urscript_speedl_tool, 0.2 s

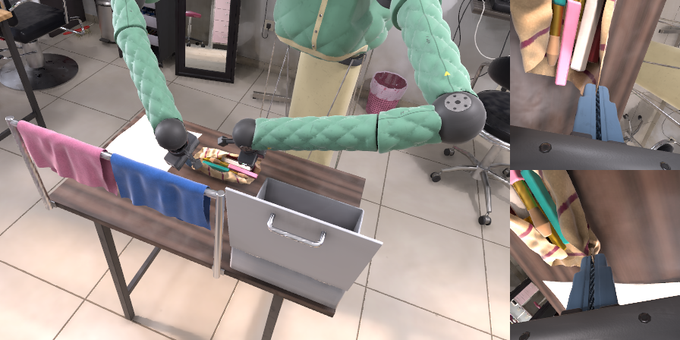R -134 839 890, 16 89 44, -50 45 -74, 2. L 75 806 898, 16 85 51, 30 -53 79, 2. Camera 1653, 7 69 72, 100 -10 0

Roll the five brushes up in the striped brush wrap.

speedl(in_tool([0.001, 0.000, 0.000, 0.00, 0.00, 0.00]), a=5) # right
rq_move(245) # right
speedl(in_tool([0.004, -0.050, -0.007, 0.00, -0.12, -0.01]), a=5) # left
rq_move(246) # left
